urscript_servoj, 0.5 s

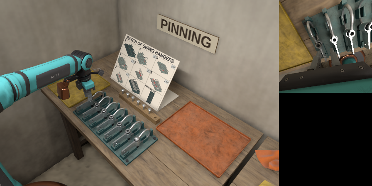R joints -29 -6 111 0 75 -153, 521 258 112, 0 0 -100, 4 -100 0, 28. Base. Camera 258 -609 900, 42 62 -66, 83 -56 0
servoj([-0.5101, -0.1025, 1.9376, 0.0014, 1.3044, -2.6713])
rq_move(189)
set_base([0.000, 0.000, 0.0000])

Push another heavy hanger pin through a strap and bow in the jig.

servoj([-0.3787, -0.0563, 1.8772, 0.0013, 1.3128, -1.8149])
